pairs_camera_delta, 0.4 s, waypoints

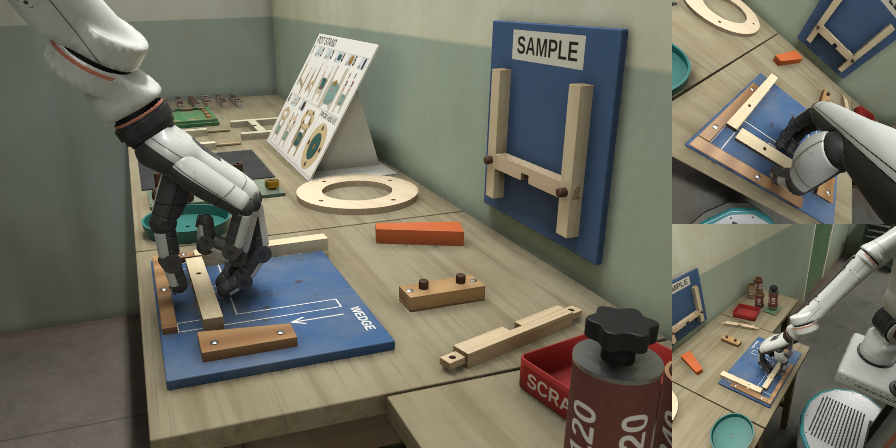R -163 67 825, -14 95 27, 94 5 32, 34, tips 21 38 177, 34 94 178, 9 93 178, -14 58 88, -31 56 80. Base. Camera 362, -2 -94 -33

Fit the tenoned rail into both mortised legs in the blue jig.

position x=-30 y=+0 z=-8 rotation rx=-1.5 ry=-1.2 rz=+4.9 grip=-1 thumb thumb_x=+0 thumb_y=+0 thumb_z=+0 index index_x=+0 index_y=-1 index_z=+0 middle middle_x=+0 middle_y=+0 middle_z=+0 ring ring_x=+0 ring_y=+0 ring_z=+5 little little_x=+0 little_y=+0 little_z=+4 | base forward=+0 left=+0 turn_left=+0.0
